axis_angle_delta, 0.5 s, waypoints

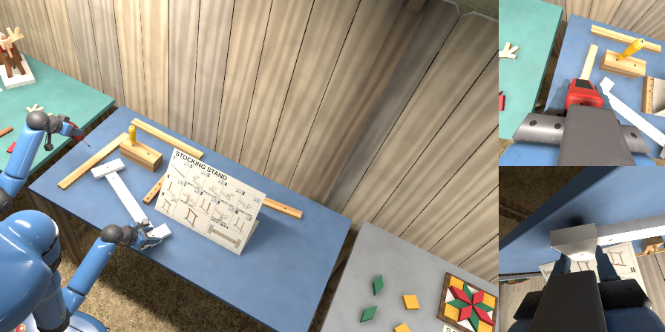R 461 -353 41, 57 -42 -70, 60 80 0, 48. L 696 88 240, 62 -11 -78, -15 -99 2, 46. Base. Camera -281 -731 1544, 63 6 -77, 26 -95 15

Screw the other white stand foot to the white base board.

right position: 0.0 0.0 0.1; gripper: 3.8
left position: 0.0 0.0 0.1; rotation: -0.04 -1.00 0.01 0.1; gripper: 3.6
base: 0.0 0.0 0.0
